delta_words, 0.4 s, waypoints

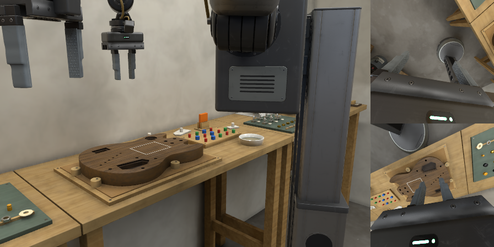R -177 89 951, 0 100 0, -81 0 -59, 34. L -187 39 459, 0 100 0, 23 0 97, 110. Base. Camera 443, 0 24 97, 100 1 0

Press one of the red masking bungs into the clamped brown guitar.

R right 40 down 37 away 64 cw 34 close 5 L right 0 tipaway 0 B500500500
